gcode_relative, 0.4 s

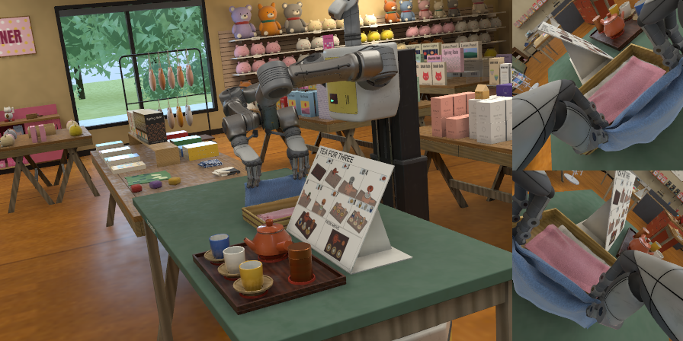R 532 37 118, 0 -6 -100, -9 99 -6, 4, tips 15 29 134, 24 48 134, 6 50 135, -11 51 132. L 361 36 118, -1 -5 -100, -11 -99 5, 3, tips 16 -35 134, 26 -52 135, 8 -55 138, -12 -52 132. Base. Camera 1191 1855 593, -34 -92 -21, -92 37 -11

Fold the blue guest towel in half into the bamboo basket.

T1 G91 G1 X-0.5 Y29.0 Z-9.8 A-2.3 B0.3 C0.2 S0.0
T2 G91 G1 X0.2 Y28.6 Z-9.6 A-2.5 B0.2 C0.1 S0.0
